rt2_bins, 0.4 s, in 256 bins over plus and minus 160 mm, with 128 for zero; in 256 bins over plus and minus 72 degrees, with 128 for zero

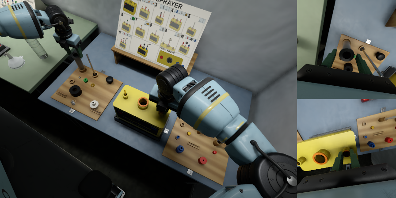R 486 -154 204, 0 0 -100, 8 -100 0, 21. L 566 403 134, -1 0 -100, 20 -98 0, 60. Base. Camera 222 -203 769, 43 19 -88, 49 -87 6

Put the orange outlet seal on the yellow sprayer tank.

0 128 128 128 128 128 128 182 128 128 128 128 128 128 162 128 128 128
